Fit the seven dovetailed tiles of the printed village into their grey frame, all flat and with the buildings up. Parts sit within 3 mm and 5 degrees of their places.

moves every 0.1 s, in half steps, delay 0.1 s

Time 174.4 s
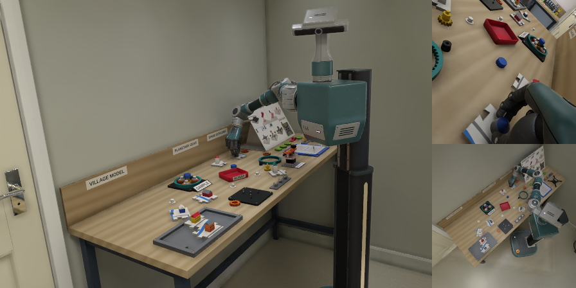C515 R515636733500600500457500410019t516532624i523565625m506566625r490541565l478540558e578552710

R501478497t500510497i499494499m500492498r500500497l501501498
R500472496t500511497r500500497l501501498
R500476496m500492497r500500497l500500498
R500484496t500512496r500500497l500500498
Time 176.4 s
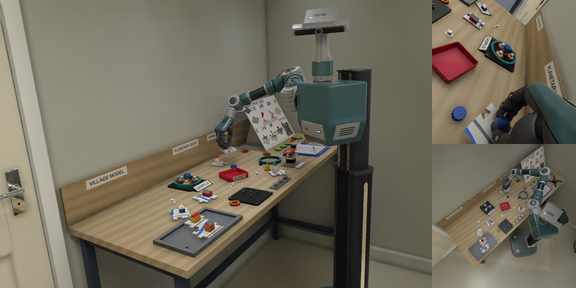C515 R498616698501600500424501435017t516533624i523564625m505565625r490543556l478542551e588534707

R459500389501532502500e441436492
R468502405499526503500e437444489
R478500425498520501500e446458490
R485498441498516501500e452468489
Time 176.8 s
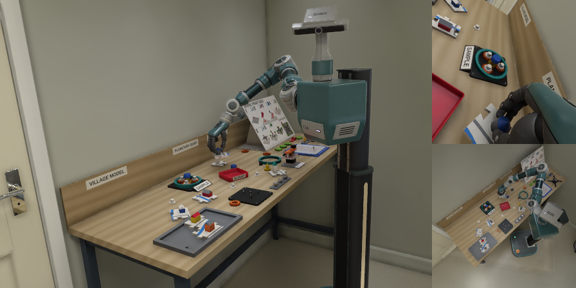C515 R490617677500600500412501452017t516533624i523564625m505565625r490543556l478542551e575521705

R486498445500516500500e449470486
R486500443500514500500e456486492
R485502431498516501500e477532512
R483502421498520501500e484572524
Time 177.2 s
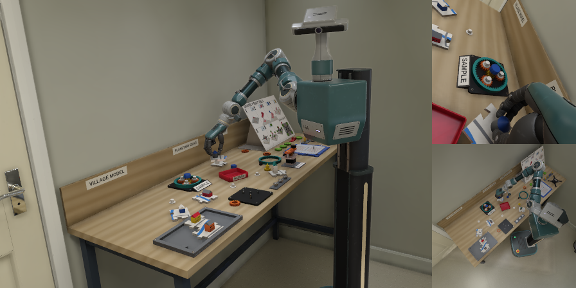C515 R488616667501600500408501460017t516533624i523564625m505565625r490543556l478542551e568516703

R480500413501522502500
R479498401501524502500
R477498380501528502500
R478500366500530500500
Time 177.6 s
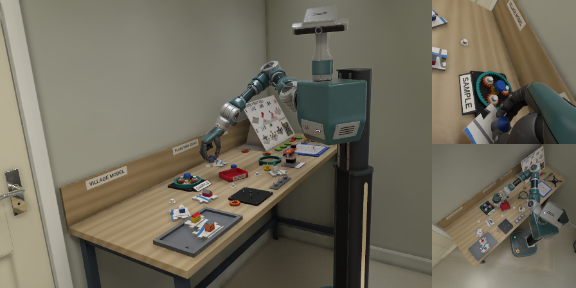C515 R484617649501600500403500474017t516533624i523564625m505565625r490543556l478542551e561532707

R481500363500530500500
R486500363500528500500
R492500363500526500500
R496500363500524500500t500516494
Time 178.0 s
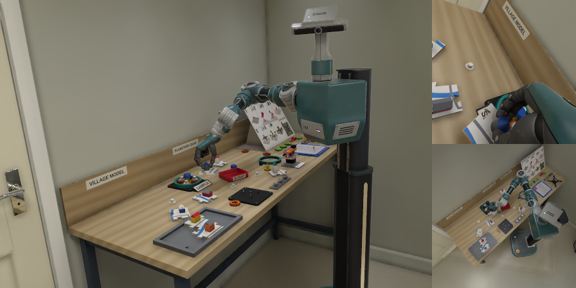C515 R479616617500600499400500497017t516533624i523564625m505565625r490543556l478542551e526561694

R500500362500524500500e381586367
R504500362502522499500e395568353
R506498361503520501500e413556345
R510502364500518500500e437548344
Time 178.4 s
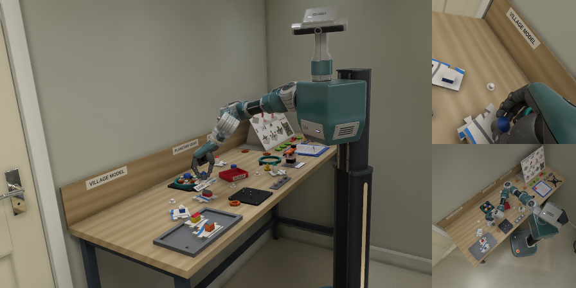C515 R478616592500600499401501512017t516533623i523564625m505565625r490543556l478542551e508574672

R514508369500518500500e451524352
R515520384500514500500e461492371
R513536404501510502500e469474398
R510548435498508501500e485484431
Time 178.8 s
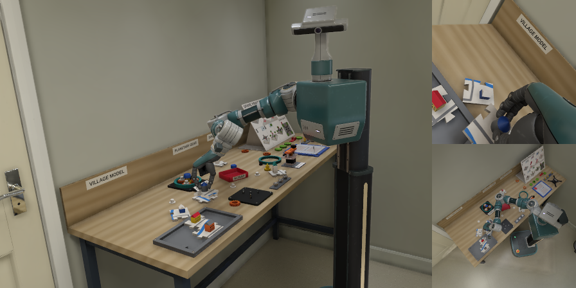C515 R480619565501600500403501525017t516533623i523564625m505565625r490543556l478542551e496579641

R507552465e498506464
R505542485500502500500e504514483
R504526494
R503510497
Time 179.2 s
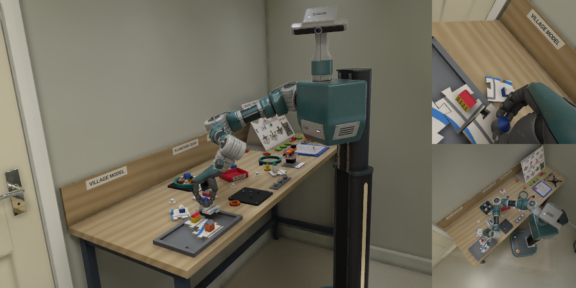C515 R481629556500600500404500529017t516533623i523564625m505565625r490543556l478542551e494578631

R502506499
R502502499
hold
hold
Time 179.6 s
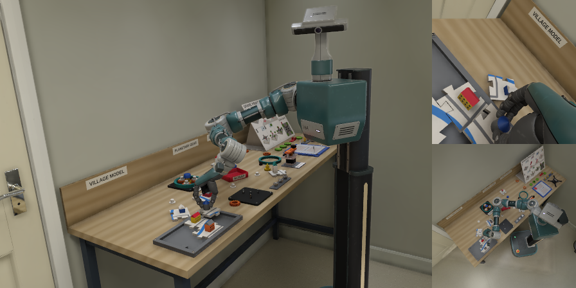C515 R481630555500600500404500529017t516533623i523564625m505565625r490543556l478542551e495579630

hold
hold
R504500500
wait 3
R503500501499498503500
R501502502500498504500
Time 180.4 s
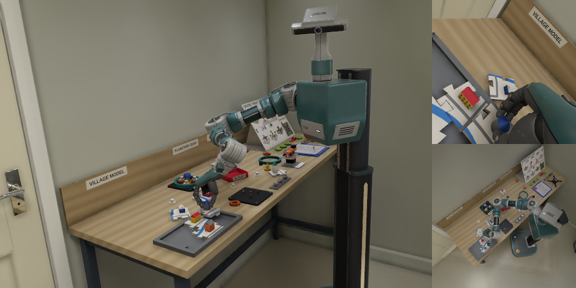C515 R481631555500600499404500529017t516533623i523564625m505565625r490543556l478542551e495579631

R503504501
R502504499
R502506499
hold
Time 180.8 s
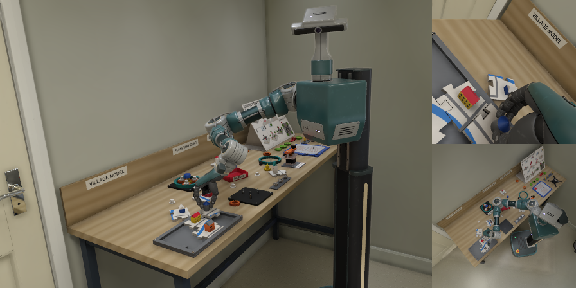C515 R481632556498600500404499528017t516533623i523564625m505565625r490543556l478542551e495580631

R502504499
hold
hold
hold
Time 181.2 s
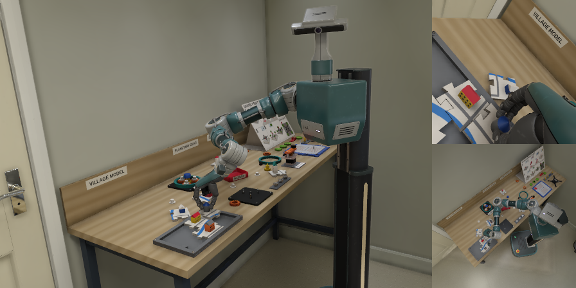C515 R481633556498600500404499528017t516533623i523564625m505565625r490543556l478542551e495580631

R502502499
R502504499t499516494
R502508499
R504508498
R504506498
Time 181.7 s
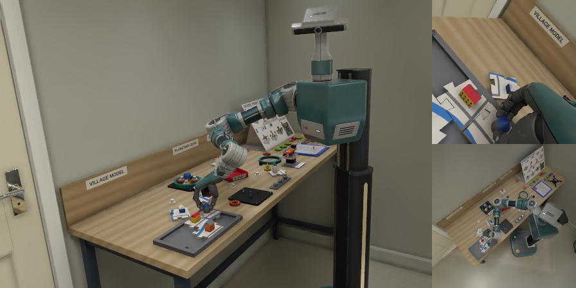C515 R481634556498600499404499528017t515533623i523564625m505565625r490543556l478542551e496581631

Rt500512496i499495499m501492497
Rt500504499i500498500m500497499
Rt500499500i500501500m500501500
Rt500499500i500501500m499501500
Rt500499500i500502500m500502500
Rt500498500i500503500m500502500
